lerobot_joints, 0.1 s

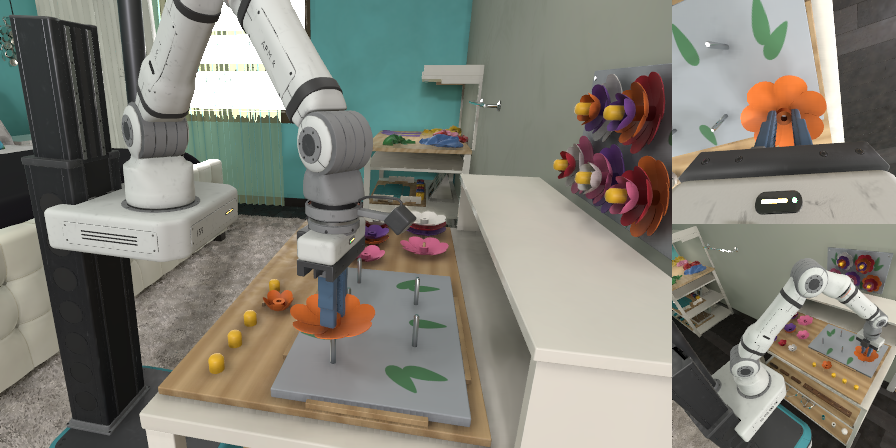R joints 38 39 96 2 43 -26, 565 -350 864, -1 0 -100, -23 -97 0, 20. Torso joints 488. Base. Camera 647 -823 1148, -16 94 -32, 99 17 1
{"j1.pos": 38.0, "j2.pos": 38.9, "j3.pos": 96.3, "j4.pos": 2.4, "j5.pos": 42.7, "j6.pos": -26.2, "grip.pos": 18, "t1.pos": 488.0, "forward.pos": 0.0, "left.pos": 0.0, "turn_left.pos": 0.0}

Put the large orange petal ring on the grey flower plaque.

{"j1.pos": 38.0, "j2.pos": 39.2, "j3.pos": 96.3, "j4.pos": 2.5, "j5.pos": 42.2, "j6.pos": -26.2, "grip.pos": 9, "t1.pos": 488.0, "forward.pos": 0.0, "left.pos": 0.0, "turn_left.pos": 0.0}
